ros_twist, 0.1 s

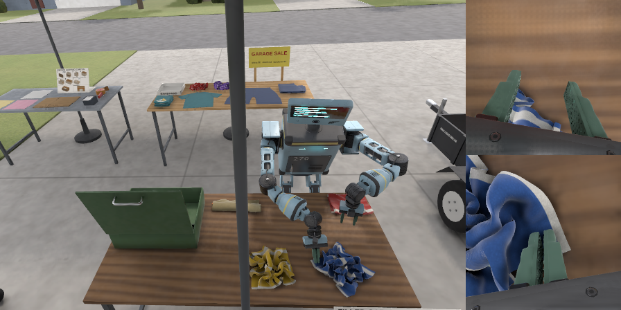R 706 -47 17, 50 8 -86, 9 -99 -4, 4. L 534 139 110, 0 1 -100, 27 96 1, 50. Base. Camera 1601 -368 1265, -83 -6 -56, -5 100 -5

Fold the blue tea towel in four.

right_twist: {linear: {x: -0.039, y: -0.022, z: 0.000}, angular: {x: 0.00, y: 0.00, z: 0.00}}
right_gripper: {position: 0.007}
left_twist: {linear: {x: 0.000, y: 0.000, z: 0.000}, angular: {x: 0.00, y: 0.00, z: 0.00}}
left_gripper: {position: 0.050}
cmd_vel: {linear: {x: 0.000, y: 0.000}, angular: {z: 0.00}}
